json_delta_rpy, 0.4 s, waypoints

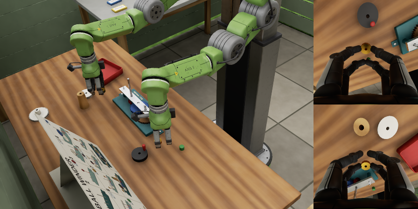R 570 -160 925, -1 0 -100, -52 -86 0, 8, tips 18 -13 144, 18 11 144, -18 18 146, -18 -18 146. L 520 237 927, -1 -1 -100, -52 -86 1, 19, tips 18 17 146, 18 -17 146, -18 -6 143, -18 5 143. Base. Camera 907 908 1780, -37 -65 -67, -82 57 -10

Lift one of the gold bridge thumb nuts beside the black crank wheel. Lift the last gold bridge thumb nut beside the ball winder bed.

{"right": {"position": {"x": -0.6, "y": -0.5, "z": -57.2}, "rotation": {"roll": -0.1, "pitch": -0.4, "yaw": 0.0}, "grip": 0.00, "thumb": {"thumb_x": 0.0, "thumb_y": 2.3, "thumb_z": -0.1}, "index": {"index_x": 0.0, "index_y": -3.3, "index_z": -0.4}, "middle": {"middle_x": 0.0, "middle_y": -10.0, "middle_z": -3.2}, "ring": {"ring_x": 0.0, "ring_y": 10.0, "ring_z": -3.2}}, "left": {"position": {"x": -0.5, "y": 0.3, "z": -59.6}, "rotation": {"roll": 0.3, "pitch": -0.4, "yaw": -0.1}, "grip": 0.03, "thumb": {"thumb_x": 0.0, "thumb_y": -14.1, "thumb_z": -6.0}, "index": {"index_x": -1.0, "index_y": 22.0, "index_z": -9.0}, "middle": {"middle_x": 0.0, "middle_y": 10.3, "middle_z": -5.0}, "ring": {"ring_x": 0.0, "ring_y": -9.4, "ring_z": -4.4}}, "base": {"forward": 0.2, "left": 0.1, "turn_left": 0.0}}
